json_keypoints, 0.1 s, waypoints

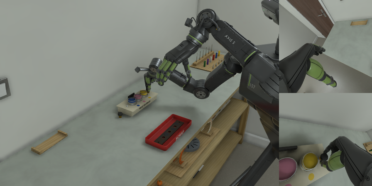R 378 -622 70, 0 -1 -100, -10 -100 1, 10, tips 14 29 124, 15 66 125, 7 43 64, -9 41 58, -22 41 52. L 534 44 451, 0 0 -100, -100 0 0, 96, tips 15 12 123, 21 -106 124, 4 -106 125, -13 -107 122, -28 -104 102. Base. Camera 965 908 885, -29 -84 -46, -95 33 0
{"right": {"points": [378.6, -620.9, 189.9, 380.0, -606.8, 69.8, 377.0, -636.9, 70.0], "thumb": [14.4, 29.2, 124.4], "index": [15.4, 65.6, 125.2], "middle": [6.7, 43.3, 64.5], "ring": [-9.4, 41.0, 57.6], "little": [-21.5, 41.0, 52.2]}, "left": {"points": [534.4, 44.0, 570.6, 476.1, 44.2, 450.7, 592.1, 44.3, 450.4], "thumb": [15.1, 12.0, 123.1], "index": [21.1, -105.7, 124.2], "middle": [4.0, -106.2, 125.3], "ring": [-12.5, -106.9, 121.5], "little": [-28.1, -104.4, 102.2]}, "base": [0.0, 0.0, 0.000]}

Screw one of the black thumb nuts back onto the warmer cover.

{"right": {"points": [378.3, -621.6, 190.1, 380.8, -609.3, 69.9, 373.6, -637.0, 70.3], "thumb": [14.5, 29.1, 124.3], "index": [16.3, 66.9, 125.1], "middle": [6.7, 43.3, 65.2], "ring": [-9.5, 40.2, 59.7], "little": [-21.1, 40.9, 52.9]}, "left": {"points": [533.5, 43.7, 570.9, 475.4, 43.7, 451.0, 591.4, 43.8, 450.9]}, "base": [0.2, 0.2, 0.000]}
